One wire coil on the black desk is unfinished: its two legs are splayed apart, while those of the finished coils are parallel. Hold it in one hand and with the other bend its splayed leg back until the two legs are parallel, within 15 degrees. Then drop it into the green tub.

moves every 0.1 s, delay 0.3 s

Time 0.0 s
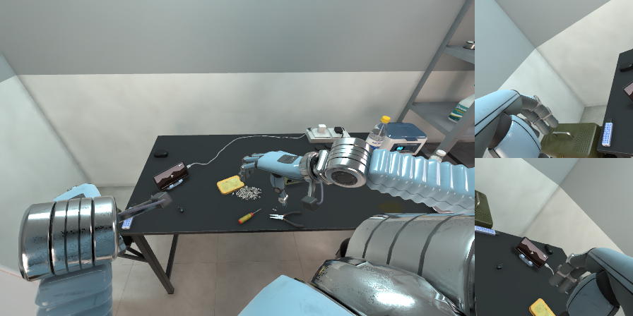C541 R515608344500600500427500569108t516523626i525655627m507655627r489656622l472656603e607555280 L432592307500600500572500431108t516477626i525345627m507345627r489344622l472344603e450606237

hold
Lt507496501i500496499m500499500
Lt536473500i501482492m500487499r500495499l500499499
Lt559442483i502468480m499463490r498480493l496495495
Lt553418457i503462468m498456482r495467484l491490489
Lt513414439i503471469m498456468r493463476l486483479
Lt485440452r494472475l487483477
Lt477469476i501494491m500491489r497489487l493492489
Lt486490494i501500501m500502502r499496493l497498496
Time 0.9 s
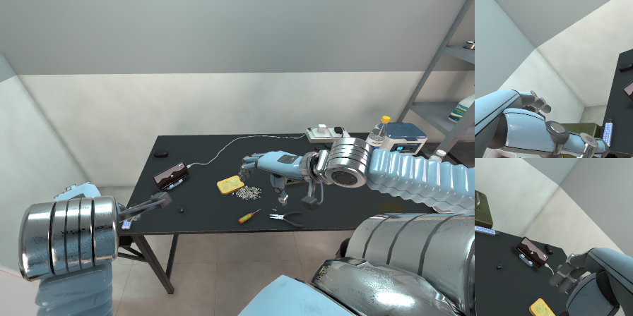C541 R515608344500600500427500569108t516523626i525655627m507655627r489656622l472656603e607555280 L432592307500600500572500431096t578423611i527312607m506309618r486323615l469342601e450606237

Lt492500506i502506510m500534531r500513514l499503503
Lt490508515i502520526m500607536r504573540l504532526
Lt484514519i503525529m501641485r509630512l515586522
Lt479515515i501527526m502607440r509622453l521606479
Lt483511508i500518514m501542440r506566433l514574445
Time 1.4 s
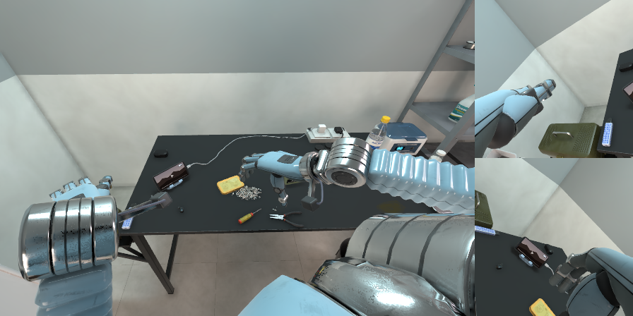C541 R515608344500600500427500569108t516523626i525655627m507655627r489656622l472656603e607555280 L432592307500600500572500431043t559363567i530301595m505307619r481306603l457331589e450606237

Lt491505503i500511507
Lt497503502m500501492
Lt498501500i500501501m500500497l501500495
Rt507504501i500504499m500501500 Lt498501500r499500498
Rt536527500i501518492m500513499r500505499 Ll500500498
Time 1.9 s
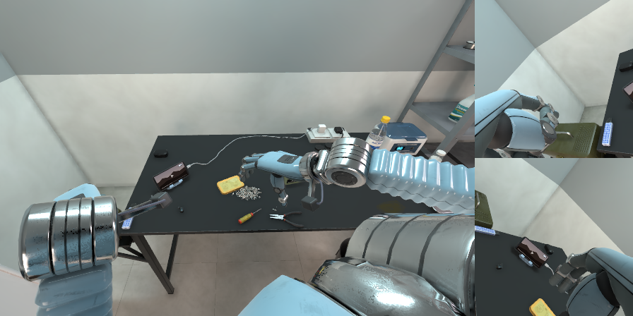C541 R515608344500600500427500569108t516523626i525655627m507655627r489656622l472656603e607555280 L432593307500600500573500431000t536379585i532332626m506437572r491442567l478442562e450606237

Rt559558483i502532480m499537490r498520493l496505495
Rt553582457i503538468m498544482r495533484l491510489 Lr500499499
Rt513586439i503529469m498544468r493537476l486517478 Ll501500500
Rt483562451r494528475l487516477
Rt480529477i501506491m500509489r497511487l493508489
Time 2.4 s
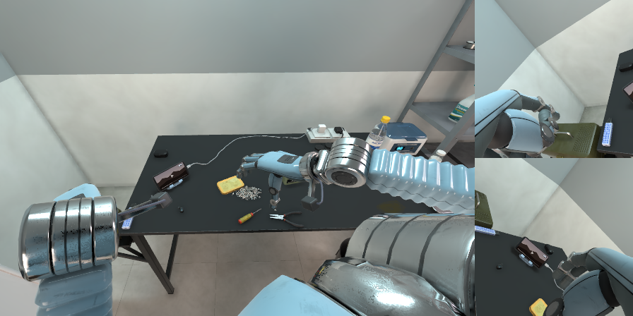C541 R515608344500600500427500569103t567563620i527681613m506683622r487670618l470657602e607555280 L432593307500600500572500431000t534381585i532333627m506437569r490442563l478442557e450606237

Rt488508495i501500501m500498502r499504493l497503496
Rt494498508i502494510m500467531r501487514l499499501
Rt489492516i502480526m500393536r504428540l503469525
Rt481487519i503475529m501358485r508370512l515414523
Rt476486513i501473526m502392443r508378453l521393480
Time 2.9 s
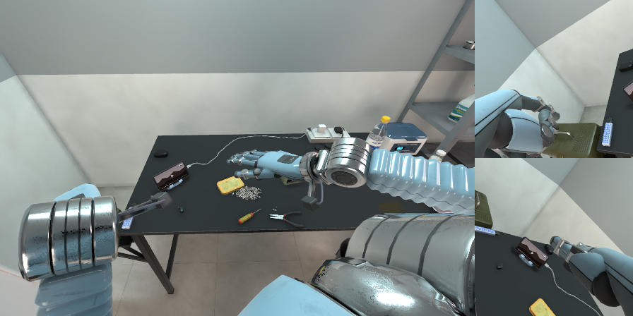C541 R515608344500600500427500569055t564637564i529704588m505714597r481703593l457672584e607555280 L432593307500600500572500431000t534381585i532333627m506437569r491442562l479442556e450606237

Rt482490507i500482514m501458444r504434433l514424449
Rt491495502i499489507l508474452
Rt497498502m500499491l503498479
Rt499499501i500499501m500500493r500500497
R500502500r500500498l501500497 L500502500
